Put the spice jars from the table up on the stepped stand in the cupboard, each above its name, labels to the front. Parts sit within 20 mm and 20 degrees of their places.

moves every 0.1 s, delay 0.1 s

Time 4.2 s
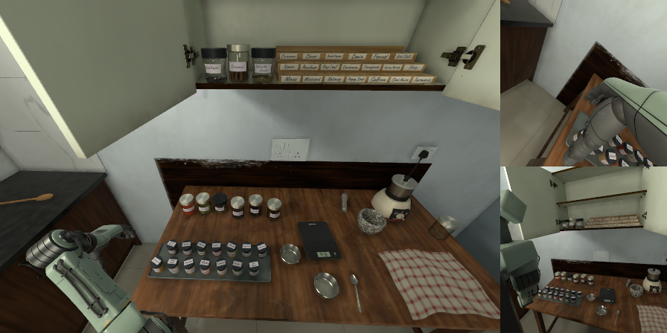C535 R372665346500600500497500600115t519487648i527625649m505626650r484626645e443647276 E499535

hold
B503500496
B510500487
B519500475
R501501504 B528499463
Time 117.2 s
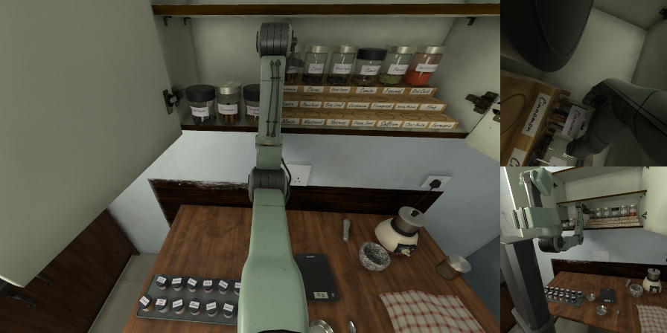C538 R533526436571527565434491575090t520501649i528610650m505611650r484612646e511587341 E524538

hold
R495500495
R490500491t500501500
R486499487
R483500484
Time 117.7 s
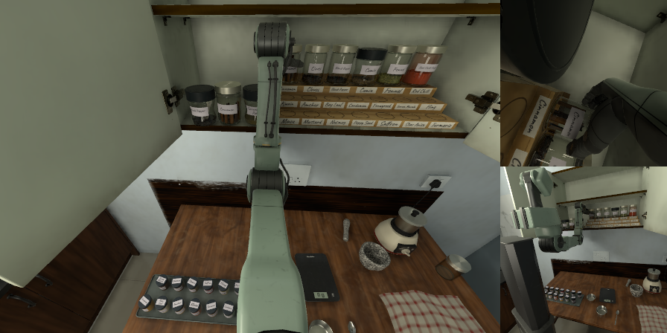C538 R530526434571527566434491575090t520501649i528611650m505611650r484611646e510588341 E524538

R481501479
R480502472500500501500
R479502463501500502500
R480502456502502502500
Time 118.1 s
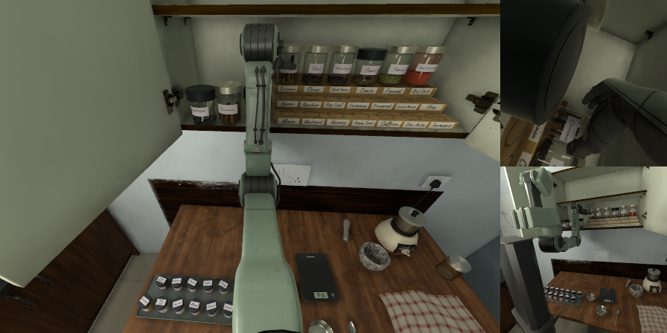C538 R522526424570527566434490574089t520502649i528611650m505611650r484611646e504591341 E524538

R482501452503503502500
R484501450503504503500
R486500450503504504500
R487501450502504504500
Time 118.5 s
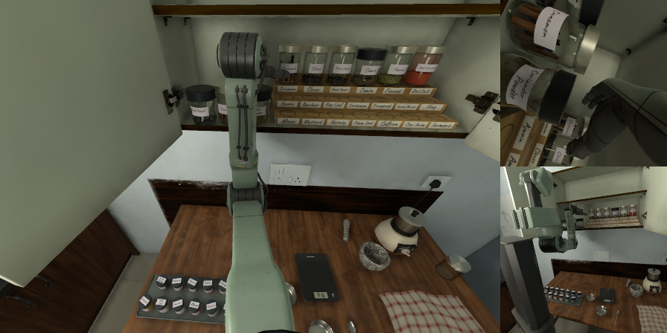C538 R515527404571526565436485575089t520502649i528611650m505611650r484611646e495598339 E524538

R488504451502505503500
R487508453502505503500
R486512459501504503500
R487516466500504502500
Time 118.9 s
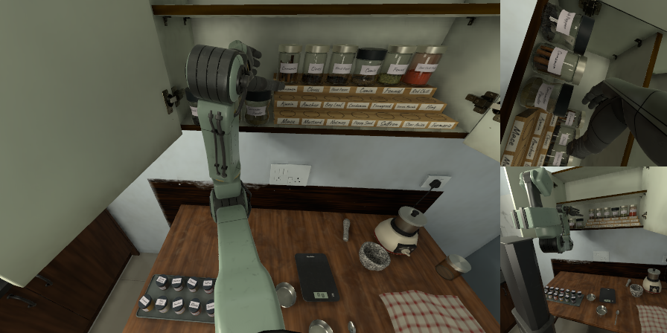C538 R509529382573527563441478578089t520502649i528611650m505611650r484611646e483600336 E524538

R488521472500505502500
R488526477499505502500
R487533481498505501500
R486540484497505501500
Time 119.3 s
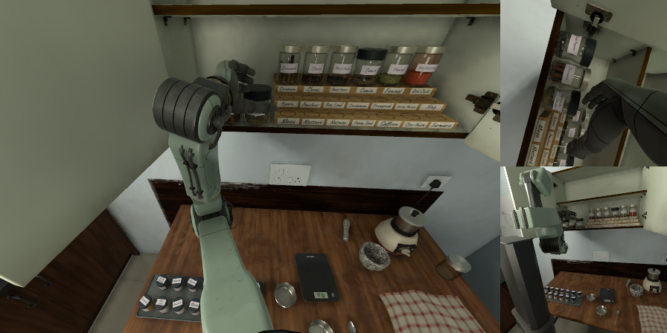C538 R503538369576528559446476581089t520502649i528611650m505611650r484611646e471608329 E524538

R486546487497505501500
R486549490496505501500
R487549492496505501500
R488549493496505502500
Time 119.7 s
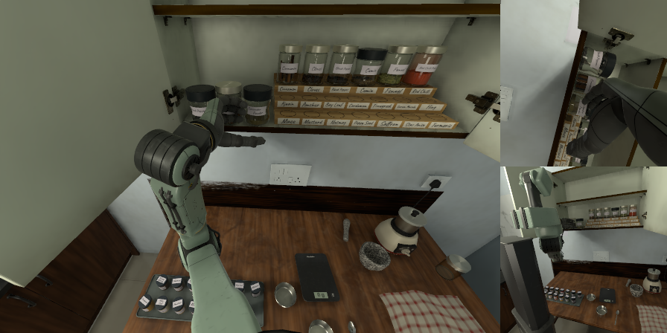C538 R498558363579532552452478585089t520502649i528611650m505611650r484611646e464626315 E524538

R490546494496504502500
R491542495497503501500
R493535495498502501500
R495527496498501501500
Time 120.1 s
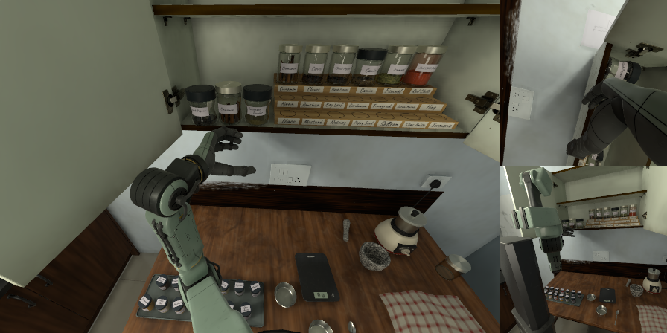C538 R493578360581536546458482589089t520502649i528611650m505611650r484611646e466644299 E524538

R498515497
hold
hold
hold
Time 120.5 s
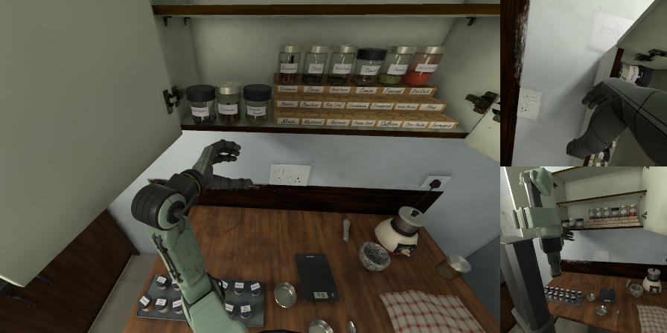C538 R492586358581537544459483590089t520502649i528611650m505611650r484611646e468649293 E524538

Rt500499500i499501500m500499499
R500500500t500496500i498504500m500485496r500492499
Rt500491500i495509500m501458479r500465489
Rt500488499i494511499m502450457r502443463
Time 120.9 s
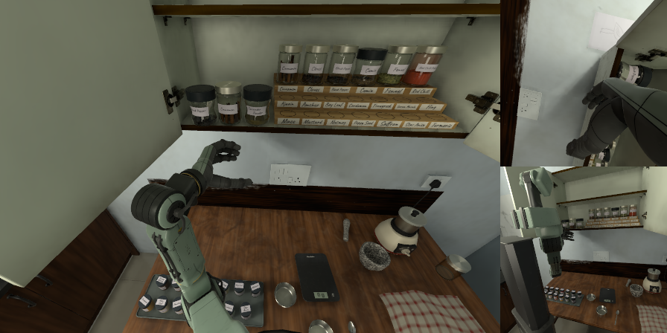C538 R492586358581537544459483590089t520501649i527612650m505606649r484609646e468649293 E524538

Rt500489499i494509498m502461447r503450446
Rr503475448
Rr501494471
Rm501499495r500500490
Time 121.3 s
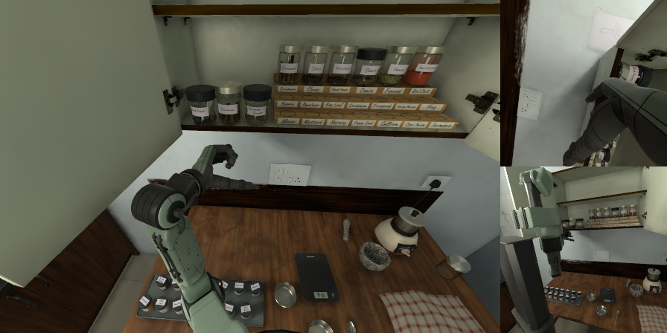C538 R492586358581537544459483590081t519487647i520623649m507553595r486548592e468649293 E524538

Rr500500497
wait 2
Rr500500499
Rt500503501i500499500
R499505499500501500500t500509502i500496501
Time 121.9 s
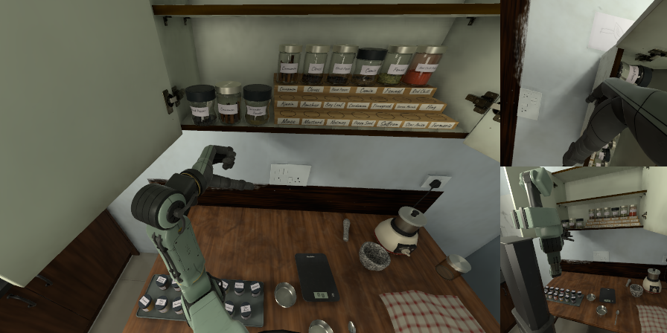C538 R492586358581537544459483590081t519487647i519622649m508552590r486548580e468649293 E524538

R497512498t500512501i500493500
R496522497499501500500t500513500i500493499
R495531495498501501500t500510500i500493499
R494539493498501502500t500509500i500493500
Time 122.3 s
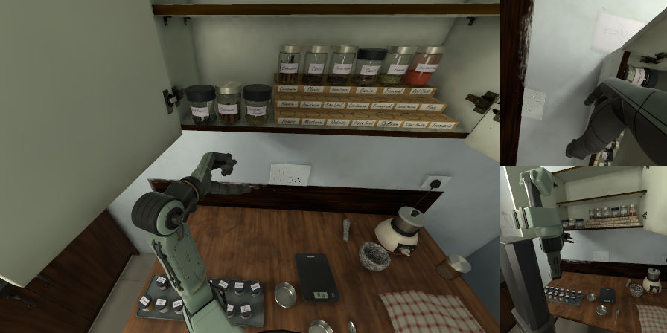C538 R490593357582538543460484590062t520501649i520611650m508552590r486548580e470653288 E524538

R492546491497502502500t500510500i500492500
R492550491497502501500t500511500i500490500
R492550491498502501500t500499500i500501500
R491550491497502502500t501511500i501489500m500500498r500500498
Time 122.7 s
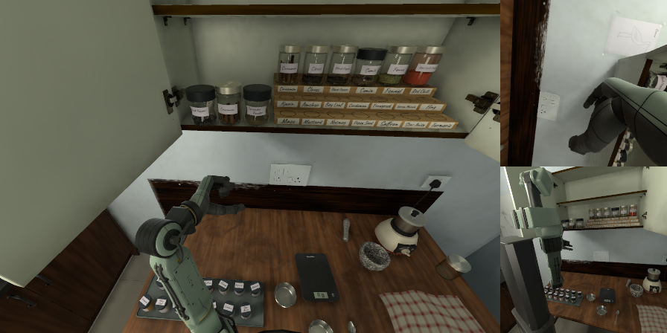C538 R487613354582541539463486592045t520513649i520601650m508552590r486548580e479663273 E524538

R491550491497502502500t500499500i500498500m499500500r500501500
R492550491497501502500t500503500r500500501
R492551491497501502500t500501500i500497500m500500501r500500501
R492550491497502502500t500501500i500498500
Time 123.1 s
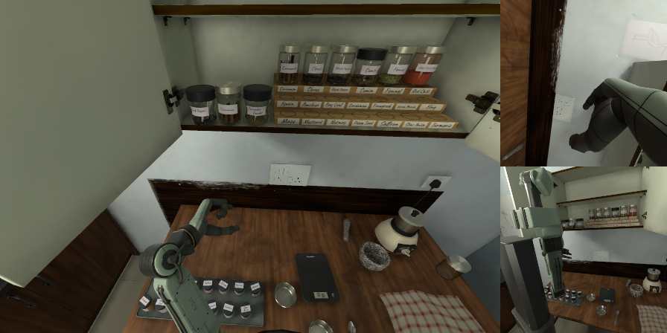C538 R483636349582545535466489593042t520514649i520599650m507552590r486549580e489669258 E524538

R492550491498502502500
R491550491498501502500
R492550491497501502500
R492550491497502503500
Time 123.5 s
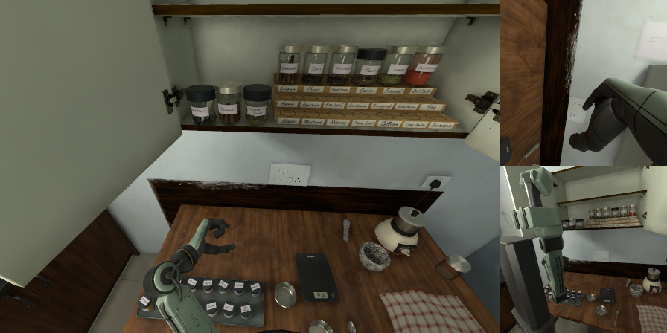C538 R479658345582548532469491595039t520516649i520596650m508552590r486548580e498671248 E524538

R492550491497502503500
R491550491497501502500
R491550492497501502500
R492550492497502502500
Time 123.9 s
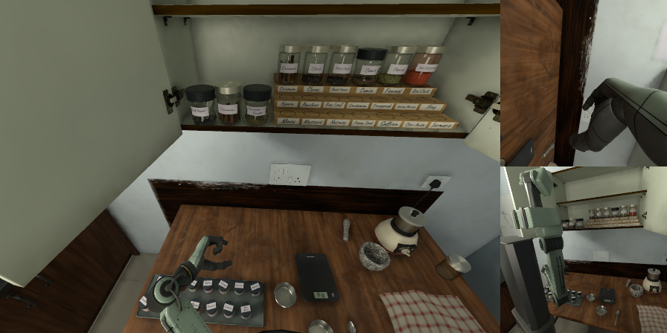C538 R476680341582551527471494596039t520516649i520596650m508552590r486548580e503671243 E524538

R492550491497502502500
R491550491497501503500
R492550491498501503500
R492548491498502502500
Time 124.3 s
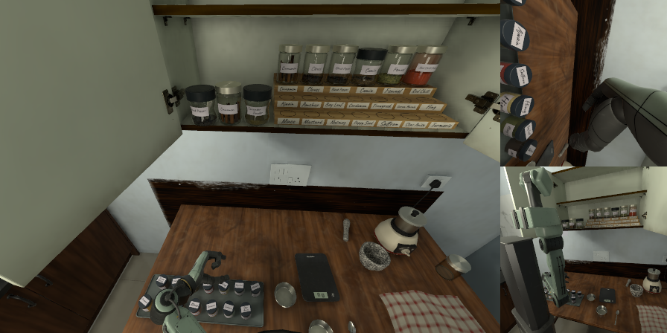C538 R472703337581554523474497597039t520516649i520596650m508552590r486548580e504671242 E524538

R492544492497502502500
R493538493
R495531494498500502500
R497519497
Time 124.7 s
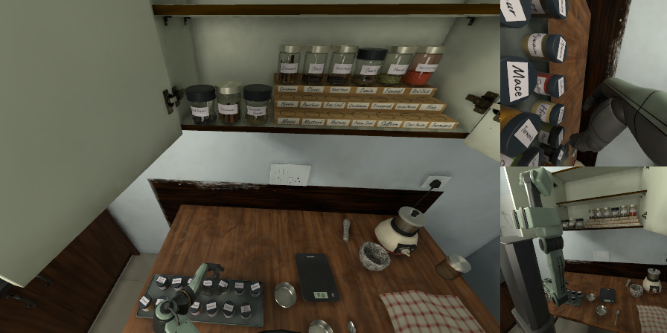C538 R469722333581556520476500597039t520516649i520596650m508552590r486548580e502671244 E524538

R499507499
hold
R500500500
hold
R500503500
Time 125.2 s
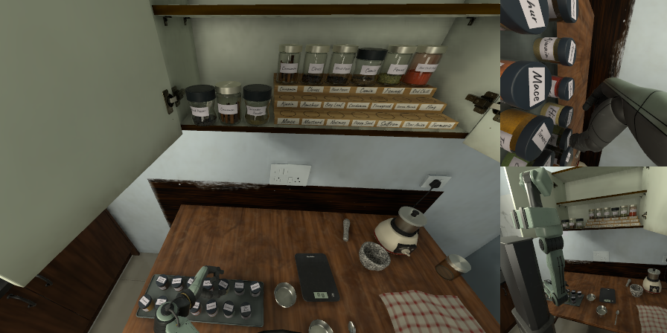C538 R468725333580557519476500597039t520516649i520596650m508552590r486548580e501671244 E524538

R500508500
R500513500
R500516500
R500516500
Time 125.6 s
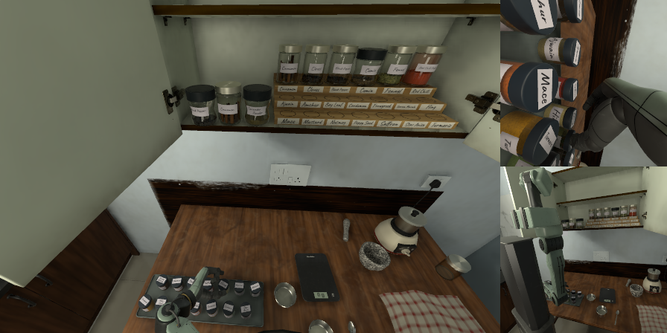C538 R468728333580557519476500597039t520516649i520596650m508552590r486548580e500671245 E524538

R500513500
R500507500
hold
R500500500
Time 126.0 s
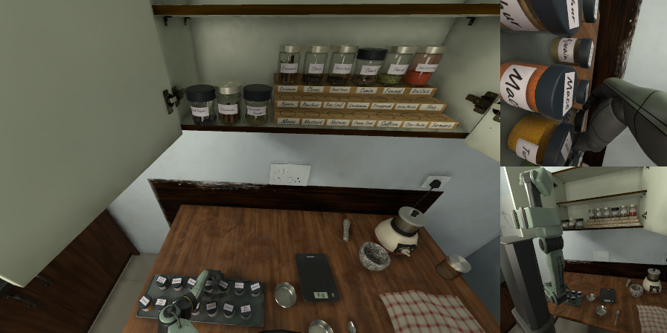C538 R468734333580557519476500597039t520516649i520596650m508552590r486548580e499671246 E524538

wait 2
Rt499503500i499496500
Rt499507500i499493500
Rt500510500i500490500
Rt500510500i500494500
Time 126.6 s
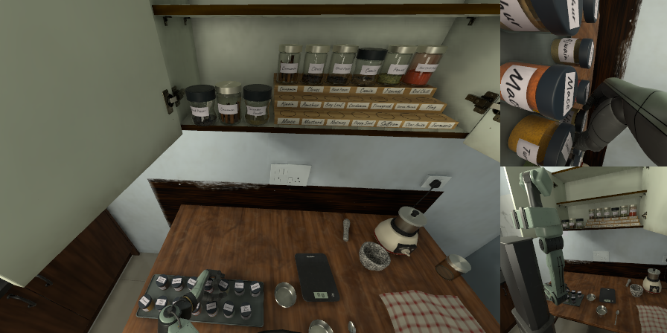C538 R468734333580557519476500597035t519518649i519593650m508552590r486548580e499671246 E524538

Rt500504500i500494500
Rt500506498i501490498m500500499
Rt502521495i504475494m500500497r500500497
Rt503535490i506464488m500499496r500500496
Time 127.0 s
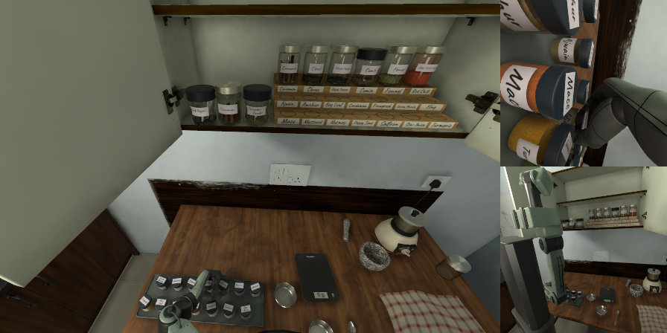C538 R468734333580557519476500597026t519524649i519587650m508552590r486548580e499671246 E524538

Rt503534490i505467489m500500496
Rt503534490i505467489m500500496r500500497
Rt503531491i505469490m500500496r500500497
Rt503528493i505471492m500500496r500500497
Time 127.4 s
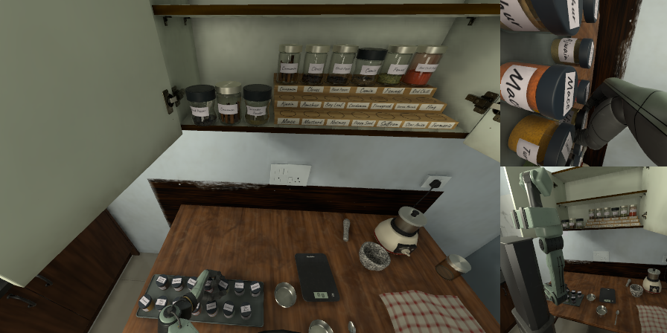C538 R468734333580557519476500597024t520525648i520585650m508552585r487549576e499671246 E524538

Rt502525494i504475493m500500496r500501497
R500495500t501522495i503478494m500500496r500501497
R500487500t501519496i502480495m500500496r500501497
R501477501t501517497i502482496m500501497r500501497
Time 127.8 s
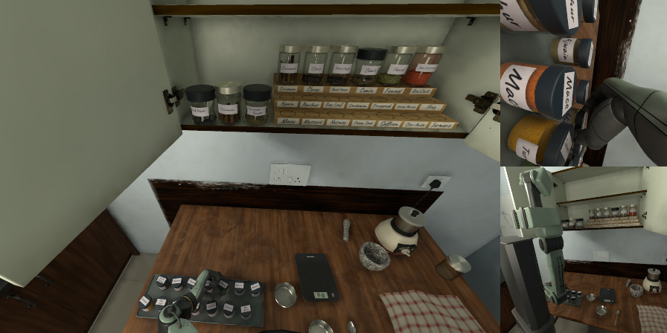C538 R468733333580557519476500597024t520525649i520585650m508552579r486549572e499671245 E524538

R503467502r500501497
R508462504500500500500m500502499r500501498
R512461506r500501499
R518461507500499500500
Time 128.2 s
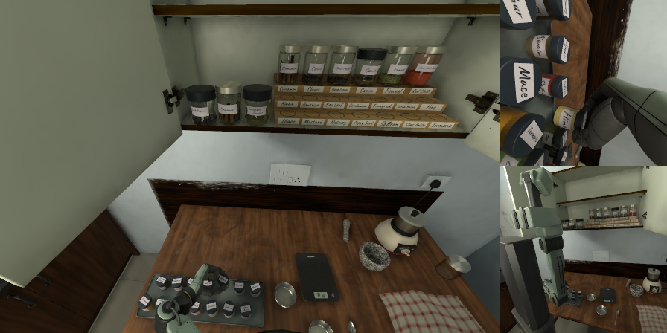C538 R470720334579558519476500597025t520524649i520585650m508553576r486551568e502671243 E524538

R525461509500498499500
R531461510501498499500
R535462510501498499500
R537463510500498499500
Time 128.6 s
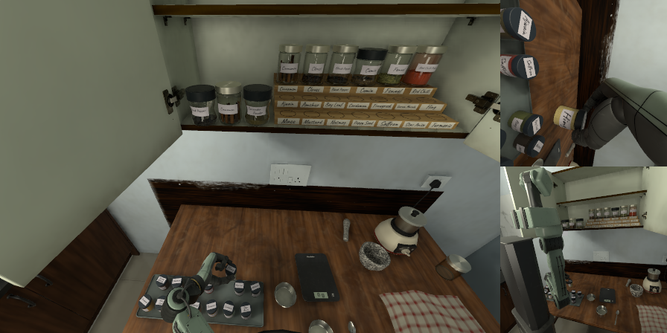C538 R480703338579558521474500597026t520524649i520585650m508554576r486551568e508671238 E524538

R538464510
R538465510501498499500
R538466510501498499500
R539466510500498499500
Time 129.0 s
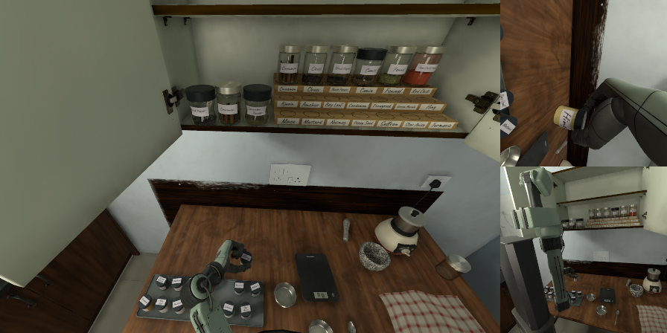C538 R497687342578558524471500596026t520524649i520585650m508554576r486551568e511671233 E524538

R539465510
R539465510501498499500
R538466510501498499500
R539466510501498499500
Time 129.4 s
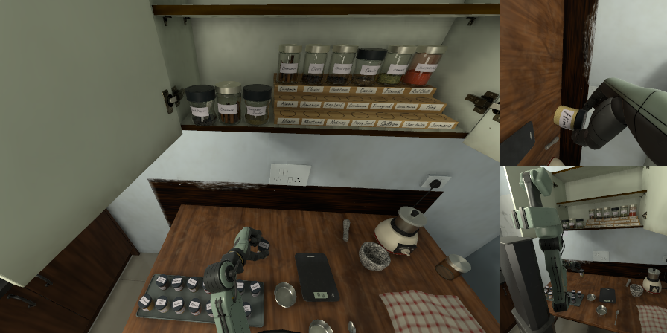C538 R514672347577558526468500595026t520524649i520585650m508554576r486551568e509671231 E524538

R539466510
R539466510500499500500
R539466510500498500500
R538465510500498499500
